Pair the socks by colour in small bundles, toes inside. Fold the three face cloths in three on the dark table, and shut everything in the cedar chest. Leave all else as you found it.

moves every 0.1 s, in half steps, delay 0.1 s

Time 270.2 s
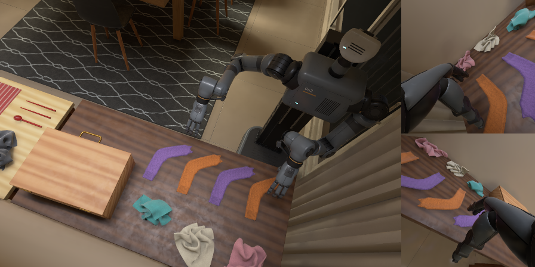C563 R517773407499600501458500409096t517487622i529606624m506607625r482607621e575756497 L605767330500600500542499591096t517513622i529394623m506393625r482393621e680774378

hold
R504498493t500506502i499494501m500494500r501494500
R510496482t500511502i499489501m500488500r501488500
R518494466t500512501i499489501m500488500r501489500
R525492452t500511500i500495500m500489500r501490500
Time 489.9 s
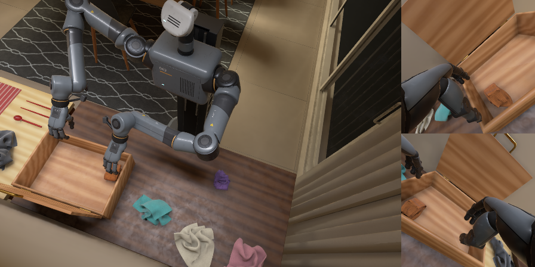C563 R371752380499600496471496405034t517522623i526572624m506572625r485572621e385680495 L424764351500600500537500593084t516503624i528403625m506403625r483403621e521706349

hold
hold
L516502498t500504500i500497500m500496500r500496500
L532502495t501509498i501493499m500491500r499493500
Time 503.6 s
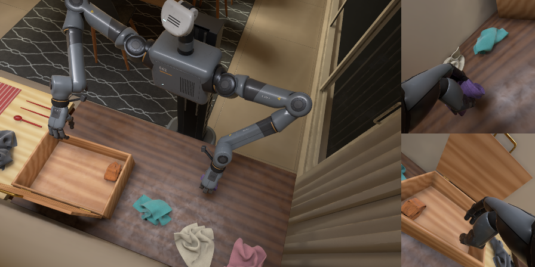C563 R371752380499600496471496405034t517522623i526572624m506572625r485572621e385679495 L529783333507599514542484589024t517472623i525432625m506433624r486437621e608686385

L456482504499502502500
L442476504496502502500
L430474503
L424472502497502501500
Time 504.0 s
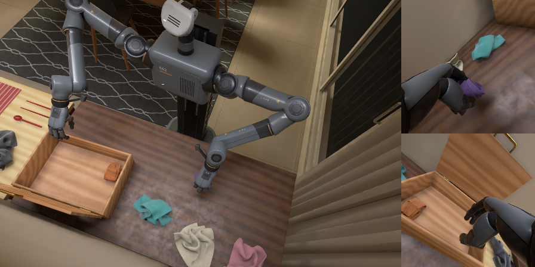C563 R371752380499600496471496405034t517522623i526572624m506572625r485572621e385679495 L518779333506599513543486589024t517472623i525432625m506433624r486437621e605690378

L421472502496502502500
L421472502496502502500
L421474502494502501500
L420476501493502503500e434522436
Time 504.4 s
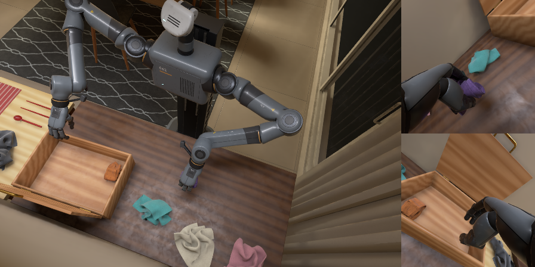C563 R371752380499600496471496405034t517522623i526572624m506572625r485572621e385679495 L500772333505599510544489589024t517472623i525432625m506433624r486437621e596696365

L421478500e429518440
L421480500496502502500
L420484501495502504500
L420488501495500504500
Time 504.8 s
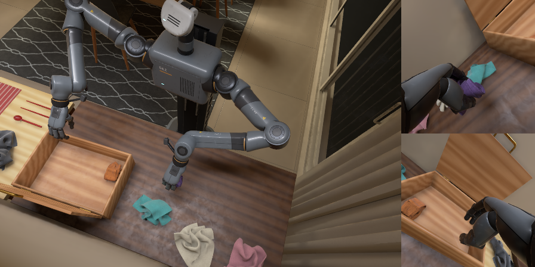C563 R371752380499600496471496405034t517522623i526572624m506572625r485572621e385679495 L483768332504600507545492589024t517472623i525432625m506433624r486437621e582700355

L421492500493500503500
L419494498
L419496498495500504500e411518471
L416498496492500504500e414512478
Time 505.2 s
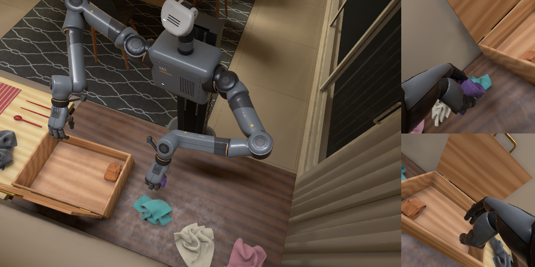C563 R371752380499600496471496405034t517522623i526572624m506572625r485572621e385679495 L465766331502600504545496589024t517472623i525432625m506432624r486437621e565704348

L410500494492500504500
L404502496493500503500
L400500495492502504500
L398500494492502504500
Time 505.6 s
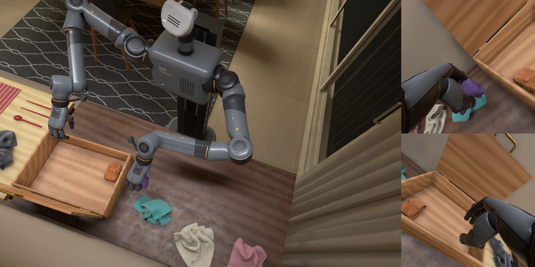C563 R371752380499600496471496405034t517522623i526572624m506572625r485572621e385679495 L444766329500600499545501589024t517472623i525432625m506432624r486437621e545707345

L401500493492500504500e401510511
L404500493491500506500e404510517
L409500492491500506500e412510523
L418500493494500506500e414510527
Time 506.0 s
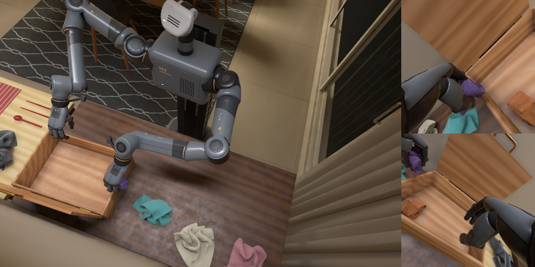C563 R371752380499600496471496405034t517522623i526572624m506572625r485572621e385679495 L422766326497600494546507589024t517472623i525432625m506432624r486437621e525709348

L431500492494500506500e426508527
L442500492492500504500
L457504495492500504500
L471508497494500506500
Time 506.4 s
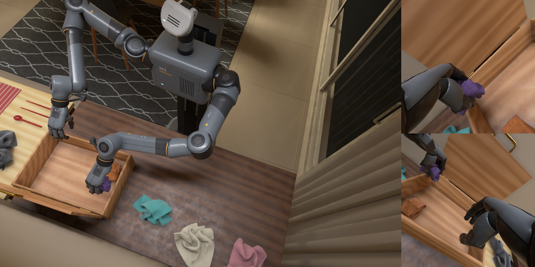C563 R371752380499600496471496405034t517522623i526572624m506572625r485572621e385679495 L408766324495599490545511588024t517472623i525432625m506432624r486437621e514709352

L482532495495500504500
L488560497495500504500
L491578499
L496580499496500502500
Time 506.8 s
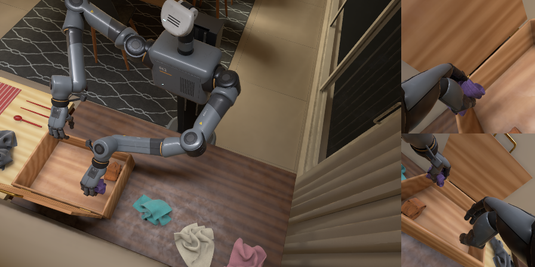C563 R371752380499600496471496405034t517522623i526572624m506572625r485572621e385679495 L403772323493599486545516588024t517472623i525432625m506432624r486437621e509714355

L499564502e480532523
L502542504
L505518503
L505506503
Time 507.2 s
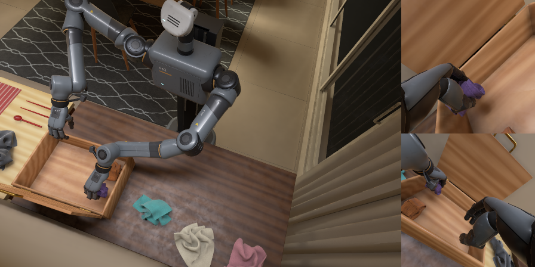C563 R371752380499600496471496405034t517522623i526572624m506572625r485572621e385679495 L402787322492598484545517588024t517472623i525432625m506432624r486437621e507721359

hold
hold
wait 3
L502498504
hold
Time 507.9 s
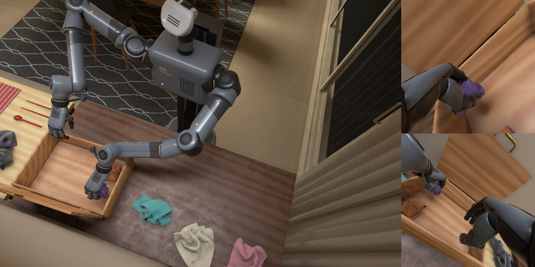C563 R371752380499600496471496405034t517522623i526572624m506572625r485572621e385679495 L402787322492598484545518588024t517472623i525432625m506432624r486437621e507721359

hold
hold
L503506502500498500500
L502514504503496499500
L502522504503492499500
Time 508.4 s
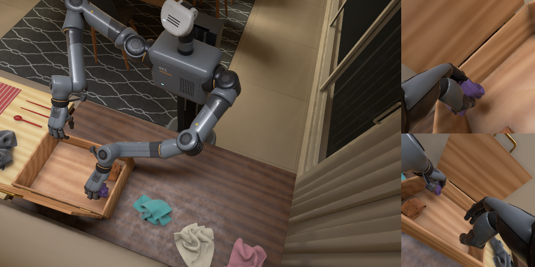C563 R371752380499600496471496405034t517522623i526572624m506572625r485572621e385679495 L402788322492598485544517588024t517472623i525432625m506432624r486437621e506722359

L501528503504490498500
L502534504502492497500
L502536504501494498500
L502538504500496500500
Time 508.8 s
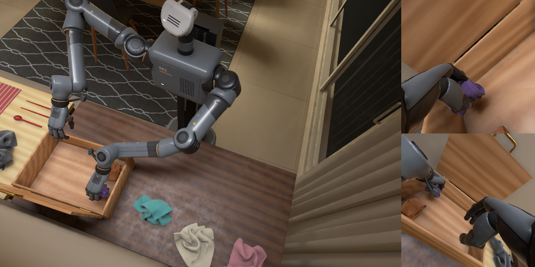C563 R371752380499600496471496405034t517522623i526572624m506572625r485572621e385679495 L401793323494599487539514591024t517472623i525432625m506432624r486437621e503725362

L504538505
L505534503
L505528503500500500500
L506522506e481508521
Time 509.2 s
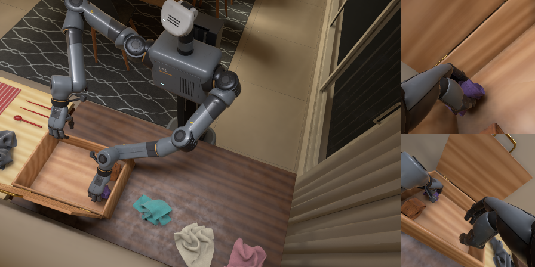C563 R371752380499600496471496405034t517522623i526572624m506572625r485572621e385679495 L401802322495599487537514592024t517472623i525432625m506432624r486437621e500730367

L507514504e483500515
hold
L505502503
hold
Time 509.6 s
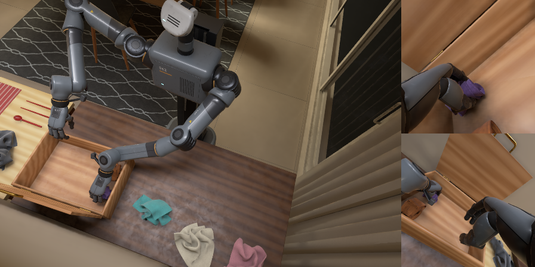C563 R371752380499600496471496405034t517522623i526572624m506572625r485572621e385679495 L401804323495599487537514592024t517472623i525432625m506432624r486437621e500729367

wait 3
Lt500501500
Lt500502500i500499500m500499500r500497500
Lt500505500i500497500m500496500r499492500
Lt500506500i500495500m500494500r499490500
Lt500506500r499492500
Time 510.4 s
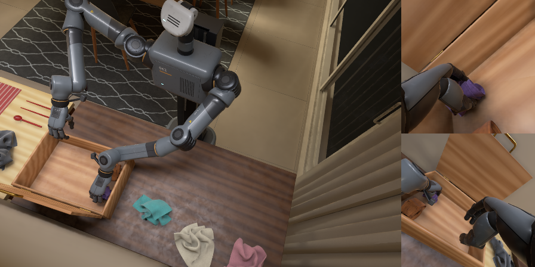C563 R371752380499600496471496405034t517522623i526572624m506572625r485572621e385679495 L401805323495599487537514592030t517476623i526430625m506430624r486432621e500729367

Lt500503500
hold
hold
Lt500503500i500497500m500497500r500497500
hold
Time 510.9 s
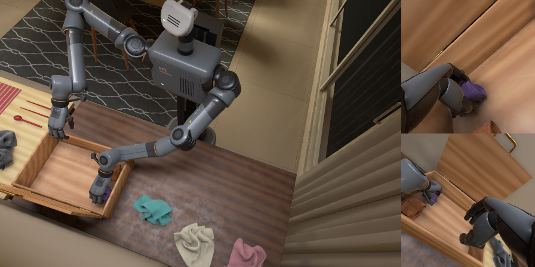C563 R371752380499600496471496405034t517522623i526572624m506572625r485572621e385679495 L401805323495599487537514592038t517481623i526426625m506426624r485425621e500729367

hold
hold
Lt500503500i500497500m500498500r500497500
Lt500504500i500496500m500496500r500496500
hold
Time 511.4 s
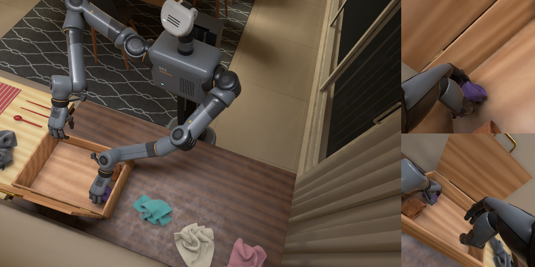C563 R371752380499600496471496405034t517522623i526572624m506572625r485572621e385679495 L401805323495599487537514592047t516485623i526421625m506422625r485421621e500729367

hold
Lt500502500i500498500m500498500r500498500
Lt500504500i500497500m500497500r500497500
Li500497500r500497500
hold
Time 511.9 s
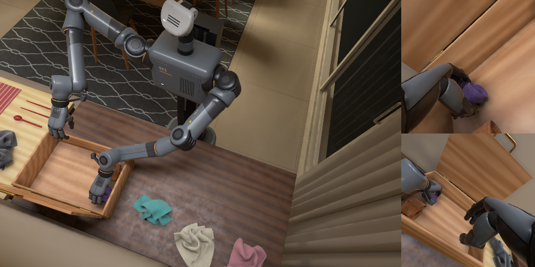C563 R371752380499600496471496405034t517522623i526572624m506572625r485572621e385679495 L401805323495599487537514592056t516490624i527417625m506417625r484417621e500729367

Lt500502500i500497500m500498500r500497500
Lt500504500i500496500m500496500r500496500
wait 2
Lt500503500i500497500m500497500r500497500
Lt500503500i500497500m500496500r500497500
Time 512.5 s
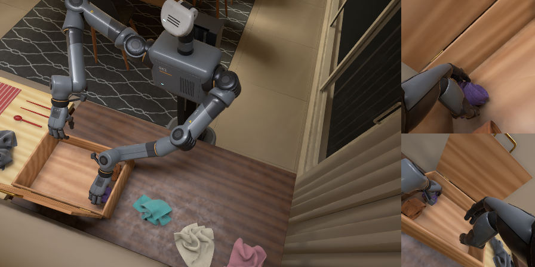C563 R371752380499600496471496405034t517522623i526572624m506572625r485572621e385679495 L401805323495599487537514592064t516494624i527413625m506413625r484413621e500729367

Li500497500m500497500r500497500
hold
Lt501503500i500497500m500497500r500497500
Lt501504500i500497500m500496500r500496500
Li500497500m500497500r500497500
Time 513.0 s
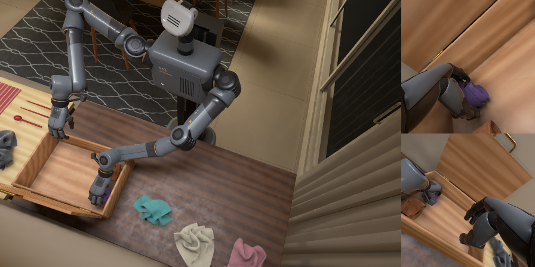C563 R371752380499600496471496405034t517522623i526572624m506572625r485572621e385679495 L401805323495599487537514592071t516497624i528409625m506409625r483409621e500729367

Lt500502500
Lt500504500i500497500m500497500r500497500
Lt500504500i500496500m500496500r500497500
Lm500497500r500497500
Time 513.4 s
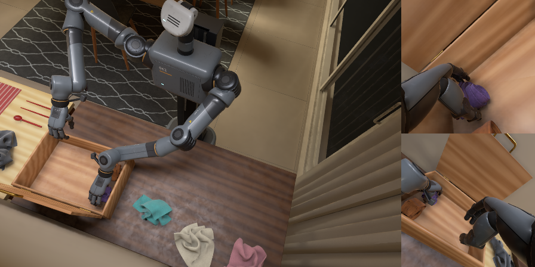C563 R371752380499600496471496405034t517522623i526572624m506572625r485572621e385679495 L401805323495599487537514592082t517502624i528404625m506404625r483404621e500729367

hold
L505498503
L505488503
L505476503
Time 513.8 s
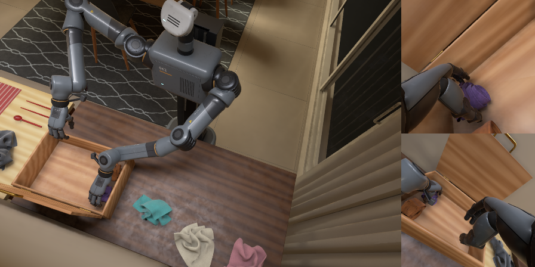C563 R371752380499600496471496405034t517522623i526572624m506572625r485572621e385679495 L401804323495599487537514592084t517504624i528403625m506403625r483403621e500729367

L503464502
L503452502
L504444505503500499500
L504438505504500498500e498468489
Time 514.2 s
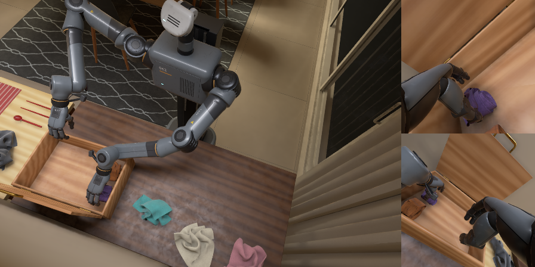C563 R371752380499600496471496405034t517522623i526572624m506572625r485572621e385679495 L401794323495599487537514592084t517504624i528403625m506403625r483403621e502724363

L504434505504500498500e495464489
L506434506504500498500
L508434506504500498500
L510434507504500498500
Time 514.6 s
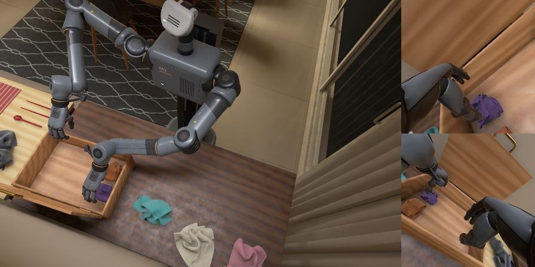C563 R371752380499600496471496405034t517522623i526572624m506572625r485572621e385679495 L402779323496599490538511592084t517504624i528403625m506403625r483403621e504716359

L512440508505500496500
L517452511507500497500
L529462515507500497500e519478486
L542470516507502497500
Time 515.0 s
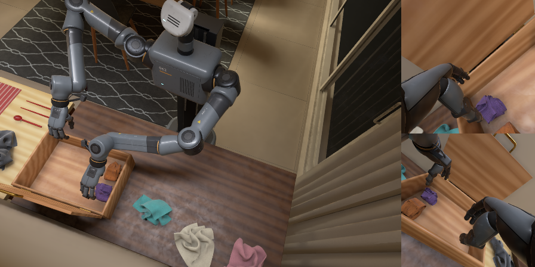C563 R371752380499600496471496405034t517522623i526572624m506572625r485572621e385679495 L404769325497600494538507592084t517504624i528403625m506403625r483403621e507712356

L551478517507502497500
L553488519508502496500
L543494515
L528498512504500498500
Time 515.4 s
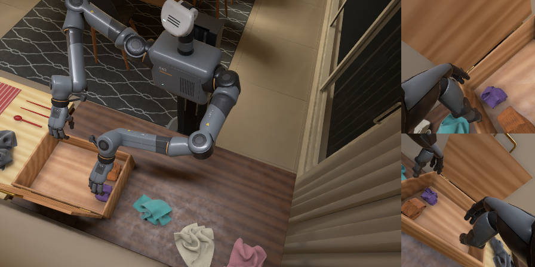C563 R371752380499600496471496404034t517522623i526572624m506572625r485572621e385679495 L415764329499600499539502592084t517504624i528403625m506403625r483403621e518708350

L514502507
hold
hold
hold
L502500504 B500500501
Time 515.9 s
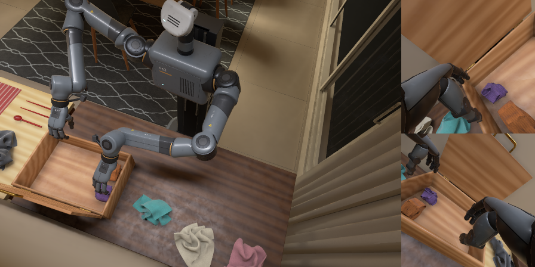C563 R371752380499600496471496405034t517522623i526572624m506572625r485572621e385679495 L417764329500600500539500592084t517504624i528403625m506403625r483403621e520708349

B500500510
B500500526
R503502499 L503500499 B500500545
L506502494 B500500558
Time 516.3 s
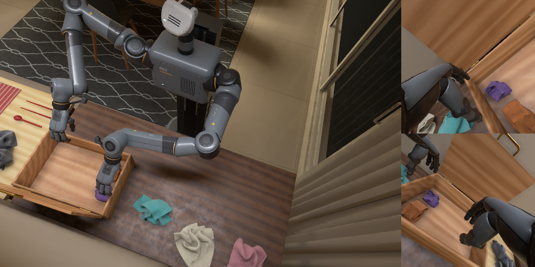C563 R376752372499600495477495403034t517522623i526572624m506572625r485572621e382680486 L426764325500600499533501594084t517504624i528403625m506403625r483403621e527708351

R504502491 B500500566
B500500568
R498506489 B501500566
B501500559
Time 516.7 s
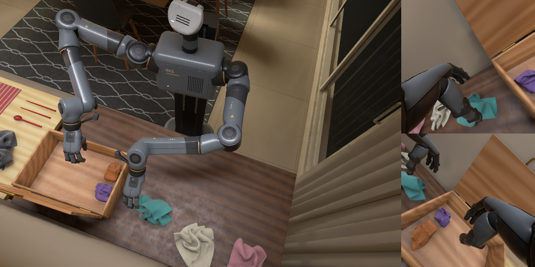C563 R397753347500600496496496400034t517522623i526572624m506572625r485572621e379681459 L454765311500600500514500599084t517504624i528403625m506403625r483403621e547709357

B501500550
R505494521 B500500537
B500500517
R499486540 L501482537
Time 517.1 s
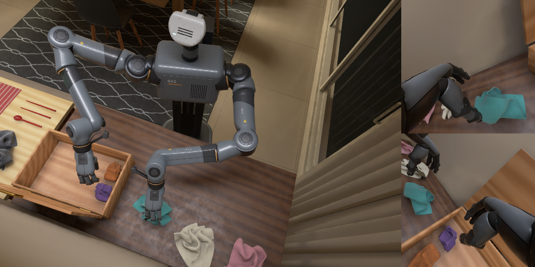C563 R411753333500600497508497400034t517522623i526572624m506572625r485572621e381679451 L472766303499600501503499600084t517504624i528403625m506403625r483403621e561708362

R488496528
hold
hold
hold
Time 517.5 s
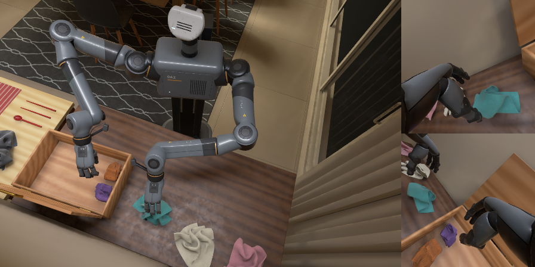C563 R406753338501600496507496400034t517522623i526572624m506572625r485572621e381679453 L467764308500600499504501600084t517504624i528403625m506403625r483403621e560708362

hold
hold
hold
hold
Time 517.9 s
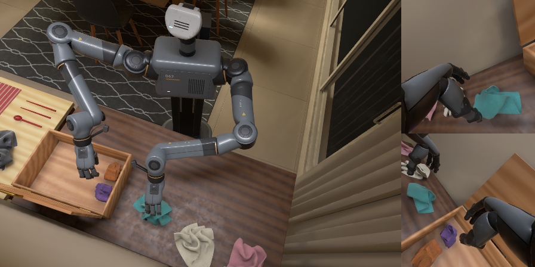C563 R408752338501600496507496400034t517522623i526572624m506572625r485572621e381679450 L469764307500600499504501600084t517504624i528403625m506403625r483403621e561708362

R508504496500504500500t500497500i500503500m500503500r500503500 L516504501500502500500t500498500i500501500m500502500r500502500
R509502497500508500500t500496500i500504500m500504500r500504500 L528500509t500492500i499507500m500508500r501508500
R513502495500512500500 L542500516500504500500t500488500i499511500m500512500r501512500
R514506490501518498500 L550500522498508499500t500488500i499510500m500512500r501512500
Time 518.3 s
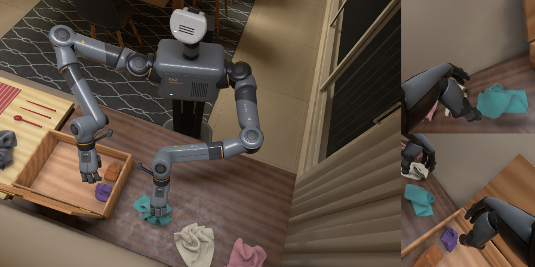C563 R412753333500600497502497400041t517519623i526576624m506575625r485576621e380680449 L477765306499600500505500600070t517496624i528410625m506410625r484410621e566708363

R518514483503522499500 L561504520498510499500t500489500i499510500m500512500r501512500
R527520475502522501500 L575510514501512498500t500490500i499510500m500505500r500505500e559502513
R537522470502522501500 L583512510503512499500t500497500i500505500m500505500r500505500e561498517
R543526471502524501500 L588512509502512501500t500498500i500505500m500504500r500504500e565498522
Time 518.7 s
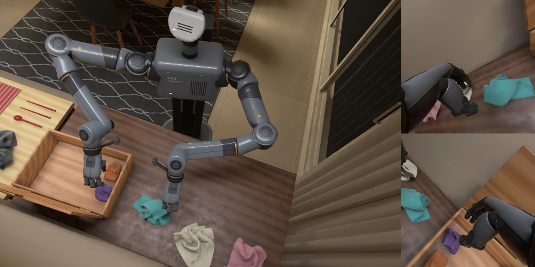C563 R416756329500600498487499401042t517518623i526576624m506576625r485576621e379682441 L488766309500600499513501599048t517485624i526421625m506420625r484420621e578708365

R542528477502524501500e504548394 L586514512500512500500m500501500e561502524
R537528481500522500500 L579510515501512498500t500488498i499508498m500503499e553498526
R536532483500522500500 L575510517501514498500t499500500i500501500m500501500
R538540487500522500500 L575514517501516498500t500501500i500499500
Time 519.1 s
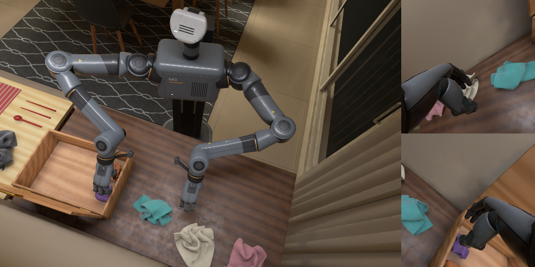C563 R426763323500600500468500405042t517518623i526576624m506576625r485576621e379691423 L508769312500600500523500597037t517479623i526427624m506424624r485424621e600706375

R542542485500522500500 L578512514500516500500
R544552484500522500500e534550400 L580518513502516501500t500501500
R544558481499522502500e541556400 L582518514500516500500
R543564483499520502500e548558404 L578518517500516500500
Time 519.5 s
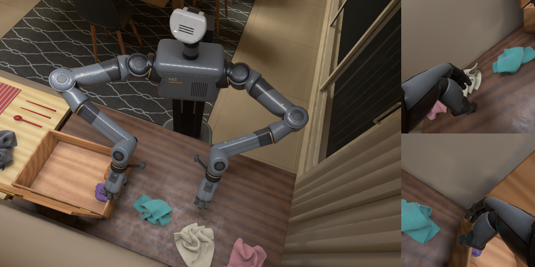C563 R434771319500600500454500411042t517518623i526576624m506576625r485576621e382697412 L523771314499600500534500594042t517483623i526424625m506424625r485424621e610704384

R538566487500520500500 L571518516501516498500
R532554488499518502500 L563516514501516498500
R524542492499512502500 L547512512500512500500
R518530495498508499500 L530510508502506501500
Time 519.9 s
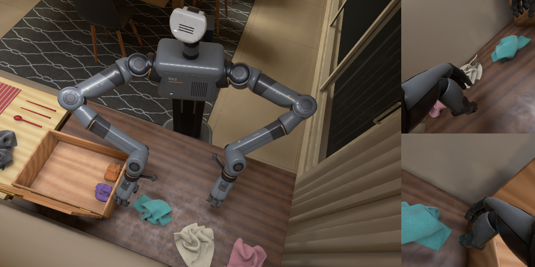C563 R443785315500600500441500419042t517518623i526576624m506576625r485576621e390709398 L538774317500600500546500589042t517483623i526424625m506424625r485424621e620699397

L513506506
R499506504 L504504505500502500500
hold
hold
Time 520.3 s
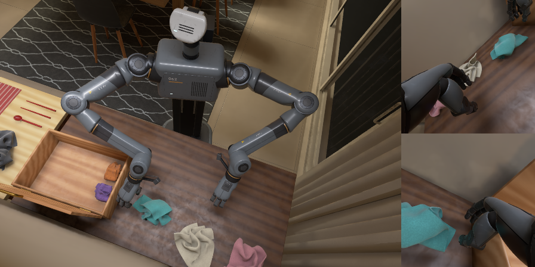C563 R443787315500600500440500420042t517518623i526576624m506576625r485576621e391710397 L540775317499600500548500588042t517483623i526424625m506424625r485424621e621698398

R502506501t500502500i500498500m500497500r500498500
R501514498499500502500t500505500i500496500m500495500r500496500 L502502504
R502524497499502502500i500496500r500495500
R501530496499502502500t500500501i500500501m500500499
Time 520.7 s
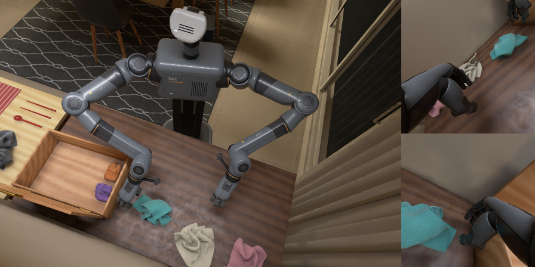C563 R444790314500600499439499421034t517522623i526573624m506572625r485573621e392712396 L540775317499600500548500588042t517483623i526424625m506424625r485424621e621698398

R501536496499502502500t501507499i500496499m500498499
R501540496t500501500i500498500m500499500
R501542498t501506499i500495499m500498500e531526472
R500540500499500502500t501513497i499492498m500496499
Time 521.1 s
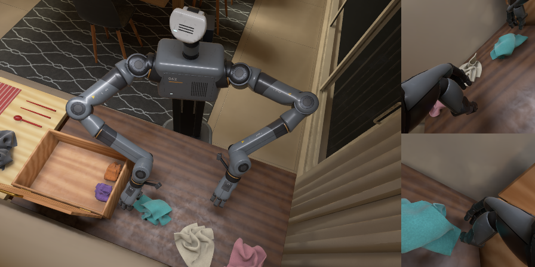C563 R444797312499600499439499421029t517525623i526570624m506571624r485571621e394715394 L540775317499600500548500588042t517483623i526424625m506424625r485424621e621698398

R501534498t500498501i500501501m500500501
R499532502i500503501m500501501
R501524503
R499518504
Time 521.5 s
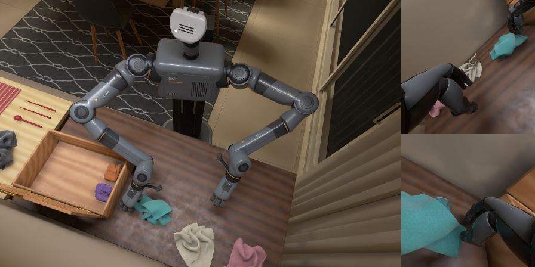C563 R444804312499600499438498421028t517525624i526570625m506570625r485571621e396719393 L540775317499600500548500588042t517483623i526424625m506424625r485424621e621698398

Ri500501500
hold
hold
R501506503
R501510503
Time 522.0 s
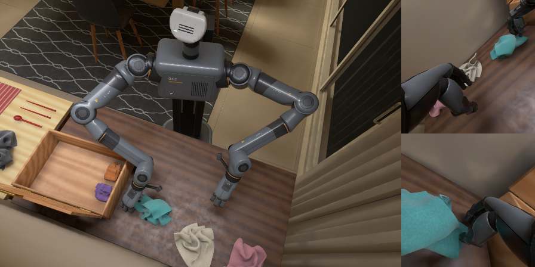C563 R444806311499600499439498421031t517523624i526571625m506570625r485571621e397720393 L540775317499600500548500588042t517483623i526424625m506424625r485424621e621698398

R499514504
R498516506
R498514506
R499510504
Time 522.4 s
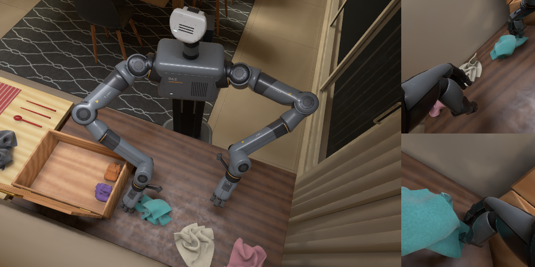C563 R444808311499600499439498421031t517523624i526571625m506570625r485571621e397722393 L540775317499600500548500588042t517483623i526424625m506424625r485424621e621698398

hold
R499508504
Rt500499500
hold
Rt500502500i500497500m500498500r500498500
Rt500506499r501494500
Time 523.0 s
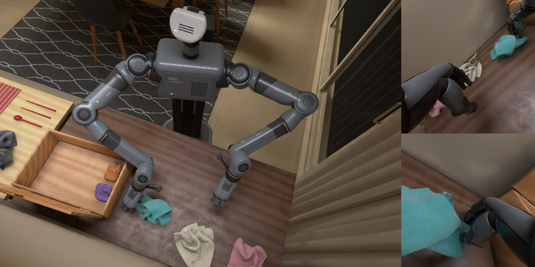C563 R444808311499600499439498421031t517523624i526571625m506570625r485571621e398722393 L540774317499600500548500588042t517483623i526424625m506424625r485424621e621698398

R498508506499500502500t500502500i500498500m500498500r500499500
Rt501504500i500498500r500495500
Rt502514497i499492498m500496499r500495500
R498508503499500502500t503526492i499486496m500492498
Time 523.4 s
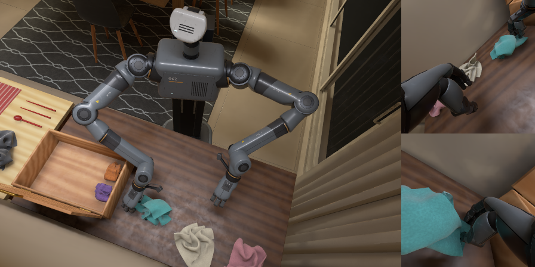C563 R444808312499600498439498421025t517526623i525567625m506568625r486566621e398722393 L540774317499600500548500588042t517483623i526424625m506424625r485424621e621698398

R498506503498500503500t503530488i499484494m500490496r500497500
R499504504496500502500i499488496m500492497r500497500
R499502504496500502500t502516492i499488496m500495498r500497500
R499502504498500503500t503516493m500496499r500497500
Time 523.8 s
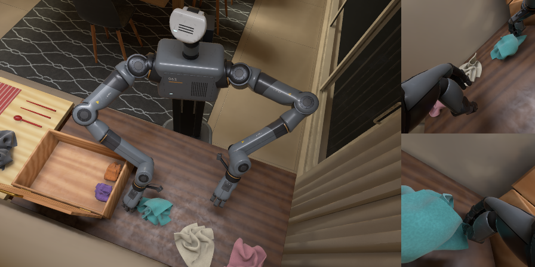C563 R444809312498600496439496421000t518543619i525559622m506559622r486561621e398723393 L540775317499600500548500588042t517483623i526424625m506424625r485424621e621698398

R499502504498500503500t503517493i499487496m500495500r500497500
R499502504495500504500t503517492i499486495m500495499r500497500
R501502506495500504500t503518492i499485495m500494499r500497500
Rt503519491i499484494m500493498r500497500
